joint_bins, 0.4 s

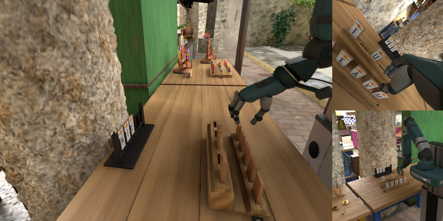R joints 98 40 143 -46 -15, 13 -398 136, -17 -10 -98, 7 -99 9, 30, tips 15 24 124, 21 69 126, 4 69 125. Torso joints 791. Base. Camera 506 -506 387, -87 -24 -43, -25 97 -4

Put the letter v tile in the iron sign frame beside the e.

128 141 125 117 128 81 128 128 128 128 128 128 128 128 128 128 128 128 128
